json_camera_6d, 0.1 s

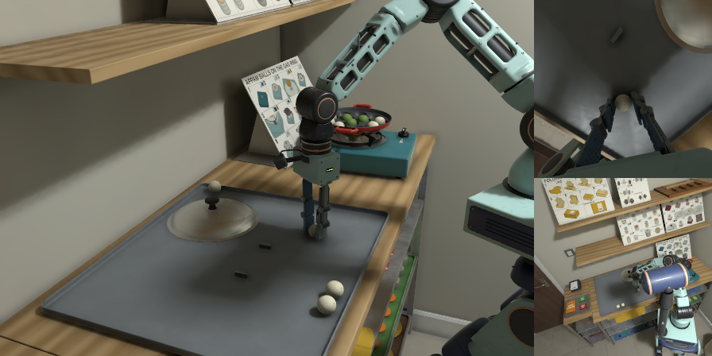R 109 108 1177, 2 92 39, -52 -32 79, 35. Base. Camera 595, -2 -92 -39
{"arm": {"position": [0.109, 0.108, 1.177], "rotation": [-0.854, 0.222, -0.470, -0.520, -0.323, 0.791], "gripper": 0.035}, "base": [0.000, 0.000, 0.000]}

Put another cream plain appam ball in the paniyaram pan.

{"arm": {"position": [0.109, 0.107, 1.177], "rotation": [-0.854, 0.222, -0.470, -0.519, -0.323, 0.791], "gripper": 0.032}, "base": [0.000, 0.000, 0.000]}
